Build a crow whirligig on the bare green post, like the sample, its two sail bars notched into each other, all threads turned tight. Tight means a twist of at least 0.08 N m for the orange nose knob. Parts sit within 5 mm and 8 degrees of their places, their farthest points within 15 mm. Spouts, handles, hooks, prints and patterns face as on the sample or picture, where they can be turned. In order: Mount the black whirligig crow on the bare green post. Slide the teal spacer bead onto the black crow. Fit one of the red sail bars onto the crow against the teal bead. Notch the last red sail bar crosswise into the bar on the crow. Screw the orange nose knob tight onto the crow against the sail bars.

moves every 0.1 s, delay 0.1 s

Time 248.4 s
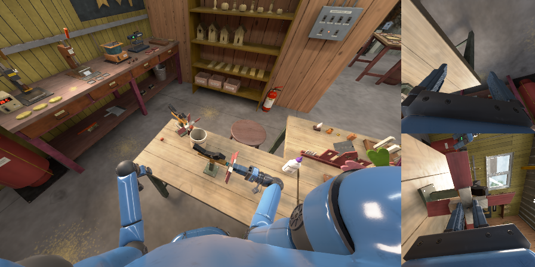C549 R545678340410501544499400498023e551655253 L411694333491595528407502463094e441655242

R500500500
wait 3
R500499500500500500510
R499499500500500500509
hold
hold
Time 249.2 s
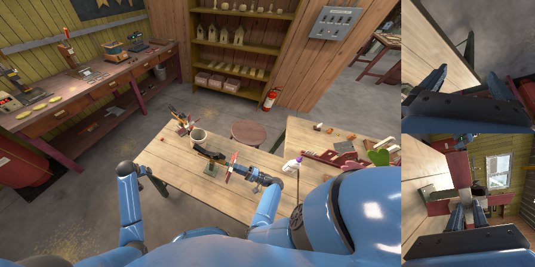C549 R545678340410501544498400498031e551655253 L411694333491596528407502463094e441655242

hold
hold
hold
hold
hold
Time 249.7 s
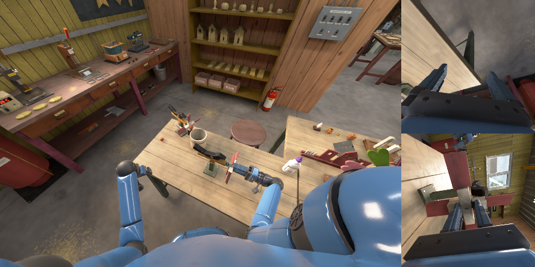C549 R545678340410500544499400498032e551655253 L411694333491596528407502463094e441655242

hold
hold
R499500500
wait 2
R505500498
R510500495500500500482
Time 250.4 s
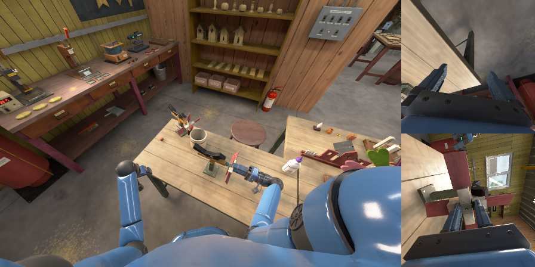C549 R545678340410500544499400498032e551655253 L411694333491595528407502463094e441655242

R508500496
hold
hold
R500499500
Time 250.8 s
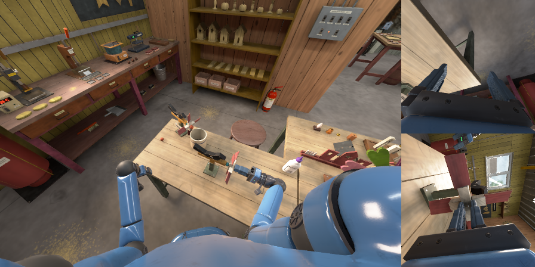C549 R548678338410500544499400498014e552655253 L411694333491596528407502463094e441655242

hold
hold
R497500501
R495500503
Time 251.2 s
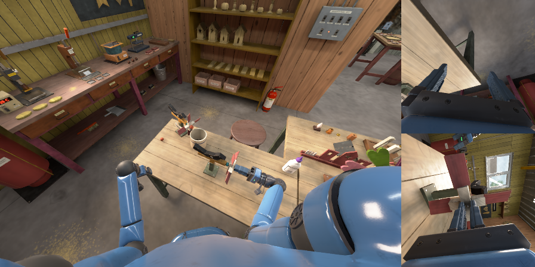C549 R548678338410500544499400498014e552655253 L411694333491596528407502463094e441655242

R494500503
R493500503
R492500503
R492501504
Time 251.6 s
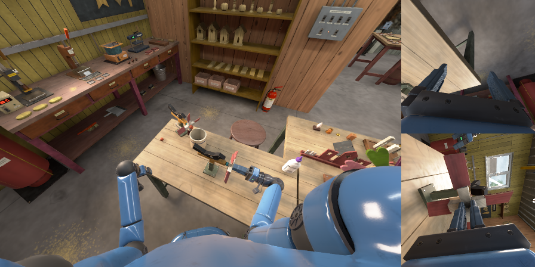C549 R545678340410500544499400498014e551655254 L411694333490595528407502463094e441655243

R494501503
hold
hold
R500501500
R503501497500500499528
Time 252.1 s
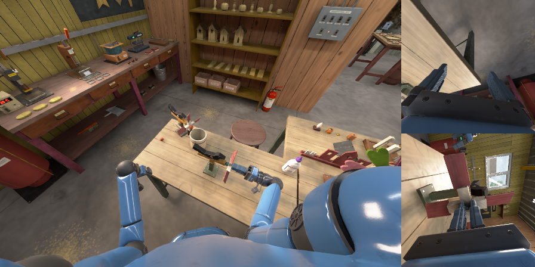C549 R544678340410500544499400498014e551655253 L411694333491595528407502463094e441655243

R508499494501500498500
R511497491502499496500
R508494488504497493500
R503492487505495490500
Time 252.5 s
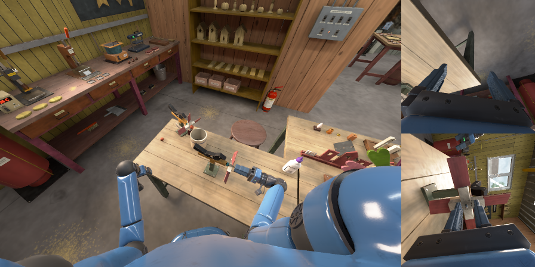C549 R548677337410503543494400495035e551655253 L411694333491596528407502463094e441655242

R497490488506495488500
R492489489508494487500
R489488489509494486500
R488488490508494486500
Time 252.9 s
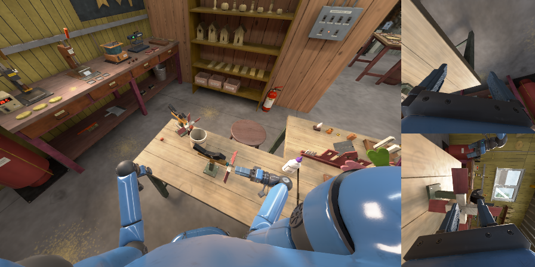C549 R546673332408517536476404484042e549655250 L411694333491595528407502463094e441655242

R488488491508493486500
R488488492508493486500
R487488493508494486500
R487488495508494486500
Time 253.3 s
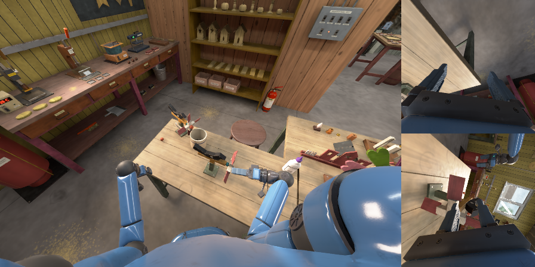C549 R541667328411533531458415469042e546655247 L411694333491596528407502463094e441655242

R486488497509494486500
R485488499509494487500
R485489500509495487500
R485491500509495486500
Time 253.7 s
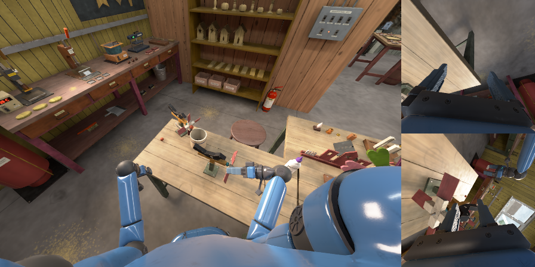C549 R535662327417547528445430454042e545655243 L411694333491596528407502463094e441655242

R484493499510496486500
R484493499510497487500
R484494497511497487500
R484494496511497488500
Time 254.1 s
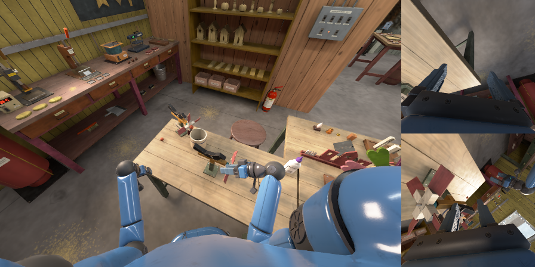C549 R527659327426560532435451442042e545654239 L411694333491596528407502463094e441655242

R486494495510498489500
R489495495509499491500
R493497497507499494500
R496498498504499496500
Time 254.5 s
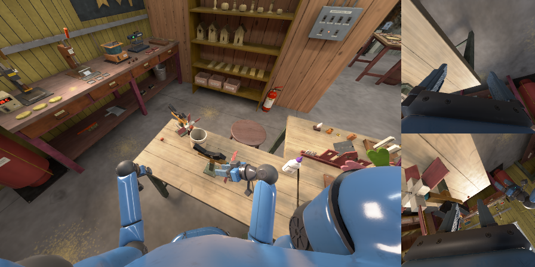C549 R522657325435565539431471434042e546653231 L411694333491596528407502463094e441655242

R498499499502500498500
hold
hold
hold
B503502502
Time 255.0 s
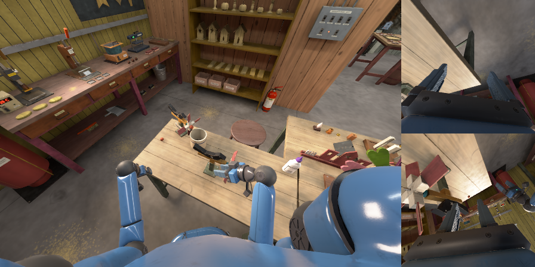C549 R521657324437566541430475433042e547652229 L411694333491596528407502463094e441655242

B508504506
B515507511
B521510515
B526513519
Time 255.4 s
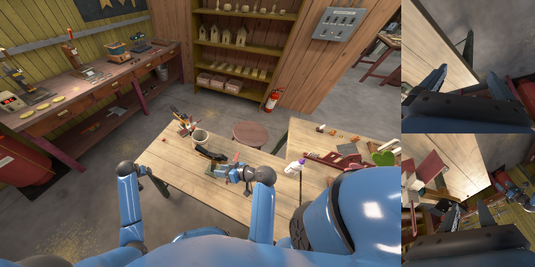C549 R521656325437566541430475433042e546652230 L411694334490595528407502463094e440655244

B529515522
B532516525
B535517527
B537518528
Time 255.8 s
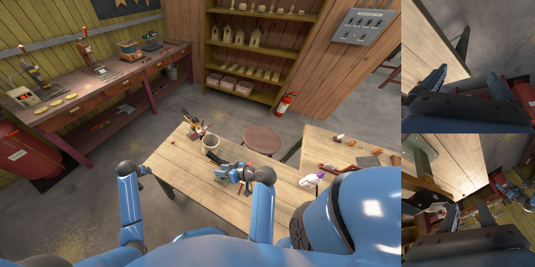C549 R521657324437566541430475433042e547652229 L411694333491596528407502463094e441655242

B538519528
B537519528
B536519528
B534518526
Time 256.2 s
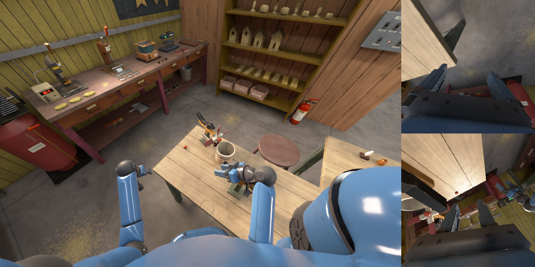C549 R521657324437566541430475433042e546652229 L411694333491596528407502463094e441655242

R500499498 B532516524
B528514521
B523511518
B518509514
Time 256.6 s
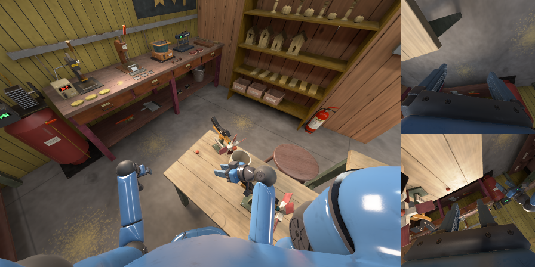C549 R521657324437566541430475433042e547652229 L411694333491596528407502463094e442655242

B513506510
B507503505
hold
hold
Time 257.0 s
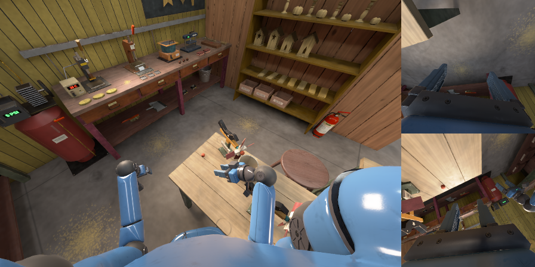C549 R521657324437566541430475433042e547652228 L411694333491596528407502463094e442655241

R501503502500499499500
R498508508499498497500
R494515517498495494500
R491522524497494491500
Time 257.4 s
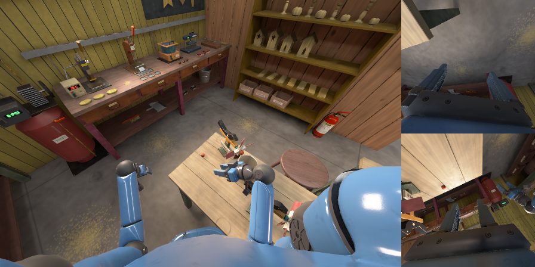C549 R520658326438568540431476432042e547653232 L411694333491595528407502463094e441655243

R490526530497493489500
R490528533496491487500
R489529533496491487500
R488528533496492487500
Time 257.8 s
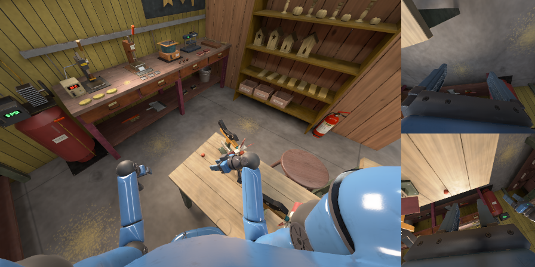C549 R516669338446579529436483425042e551655248 L411694333491596528407502463094e441655242

R488528532496491486500
R489527532496491486500
R489527532496492486500
R489526532497492487500
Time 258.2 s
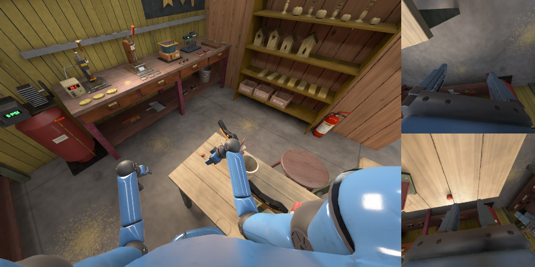C549 R511682353460590517444491418042e547654268 L411694333491595528407502463094e441655242

R489526532497491487500
R490526532496491486500
R491526532497492486500
R493527531497492487500
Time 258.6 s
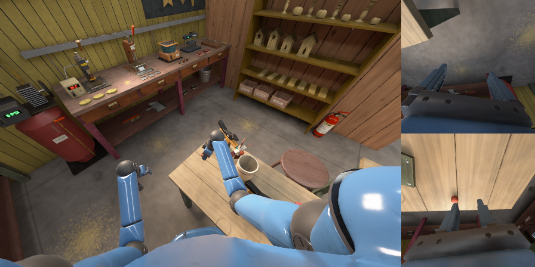C549 R506694367478597507454496411042e540648287 L411694333491595528407502463094e441655242

R495525527497492488500
R497520522498493490500
R498514515499495493500
R500508508500497496500
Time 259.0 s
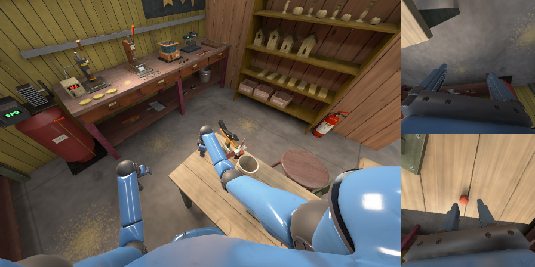C549 R503705379496600501465499406042e532636304 L411694333491596528407502463094e441655242

R501503503500499498500
hold
hold
hold
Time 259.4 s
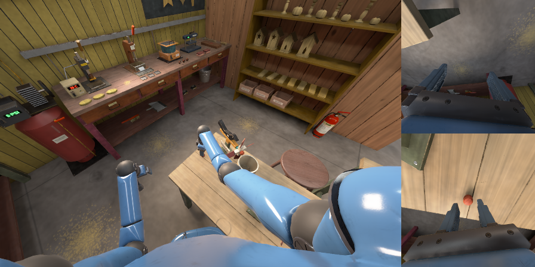C549 R503707382500600500468500405042e530633308 L411694333491596528407502463094e441655242

R500507500
R500514500
R500520500
R500522500
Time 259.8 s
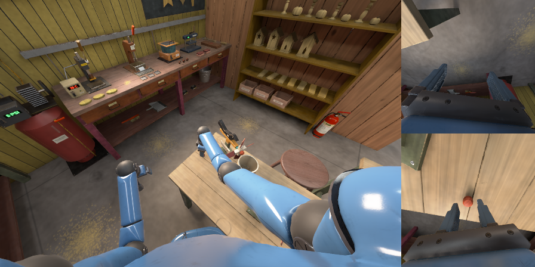C549 R503711382500600500468500405042e530632309 L411694333491596528407502463094e441655242

R500516500
R500509500
R500504500
hold
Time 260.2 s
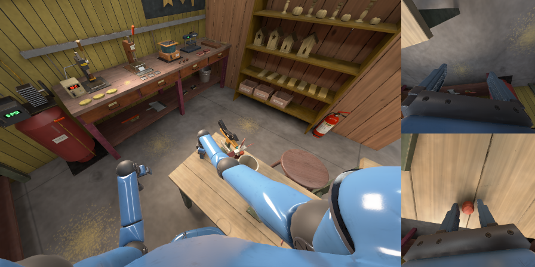C549 R503718382500600500468500405042e528629312 L411694333491596528407502463094e441655242

hold
R500500499500500500475
hold
hold
hold
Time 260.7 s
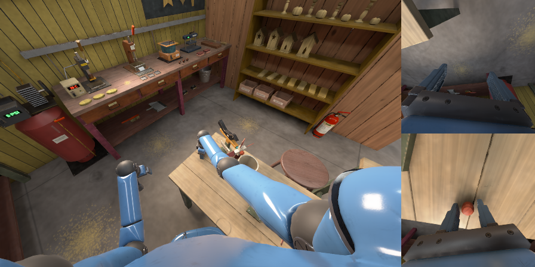C549 R503718382500600500468500405042e528629312 L411694333491596528407502463094e441655242

hold
hold
hold
hold
R500496500
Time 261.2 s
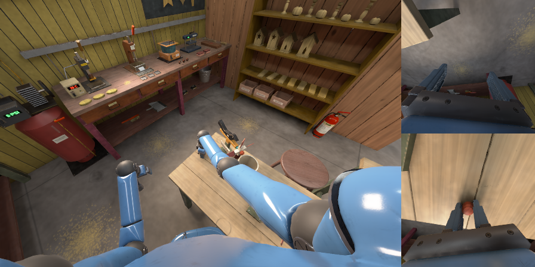C549 R503718382500600500468500405026e528629312 L411694333491596528407502463094e441655242

R501493500
R503488499502498501500
R505482499504497502500
R508475496506495503500
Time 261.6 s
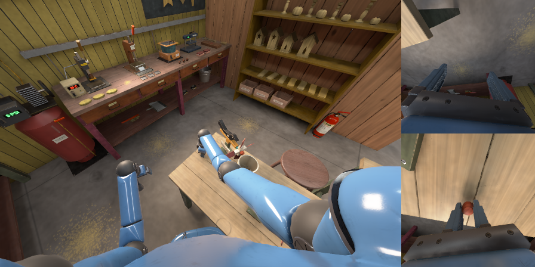C549 R504714381499600502470502405026e530632309 L411694333491596528407502463094e441655242

R511469493507493504500
R513464489509492505500
R515461487511491505500
R517460485512489506500
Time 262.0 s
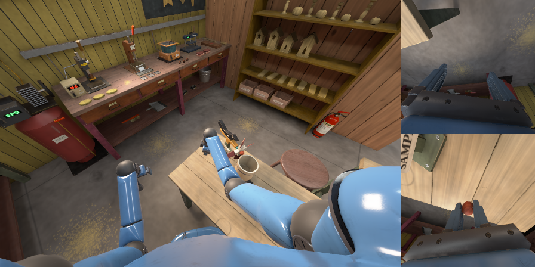C549 R509700378491599514479512403026e536643295 L411694333491596528407502463094e441655242

R517459485513489506500
R517460486513489506500
R517461487513489506500
R516461488514489506500
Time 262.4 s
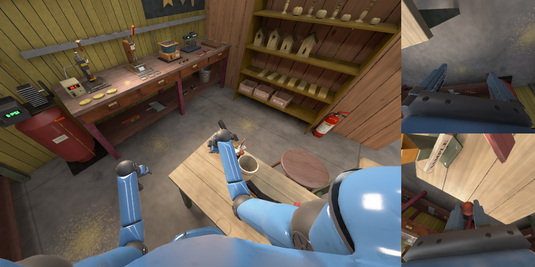C549 R516682372479593531493530405026e544651280 L411694333491596528407502463094e441655242

R516462490514489506500
R516463491514489506500
R515463492514489506500
R515464493515489506500
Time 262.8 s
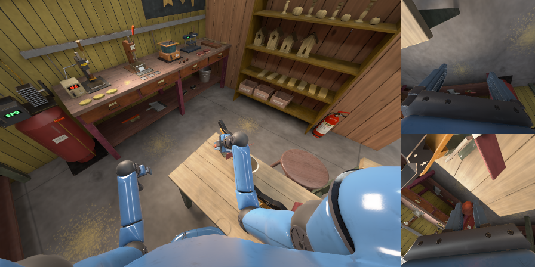C549 R524665367464582545505550414026e549653271 L411694333491596528407502463094e441655242

R515465494514489506500
R514466494513490505500
R513470494512491505500
R510476496510493504500
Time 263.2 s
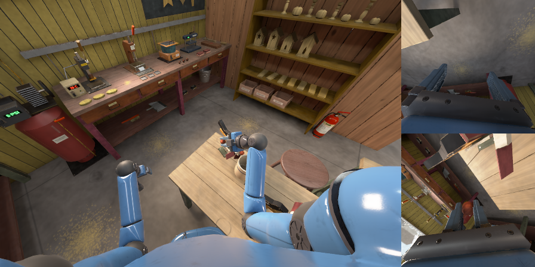C549 R530650364450568554513568427026e552654267 L411694333491596528407502463094e441655242

R507481497508494503500
R505486498506496502500
R503492499504498501500
R502496500
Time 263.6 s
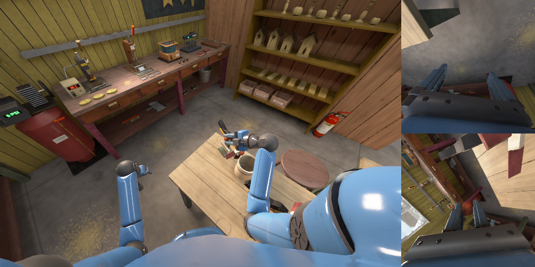C549 R533642363443559557515576437026e553654266 L411694333491596528407502463094e441655242

hold
hold
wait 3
B496498497
B487494490
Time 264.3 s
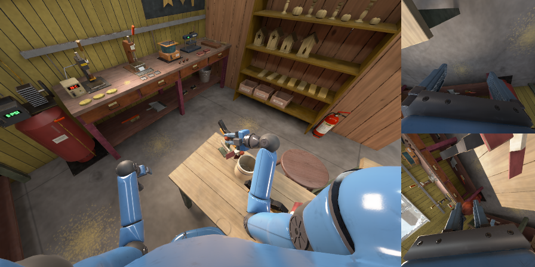C549 R533641363443558557515576437026e553654266 L411694333491596528407502463094e441655242

R501499498 B477489483
B467485476
B459482471
B454480466
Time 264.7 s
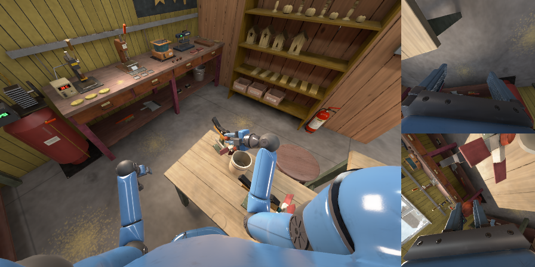C550 R534642362443559557516576437026e555654264 L412695332491596528407502463094e443655240

B451478464
B450478463
B451479463
B454480465
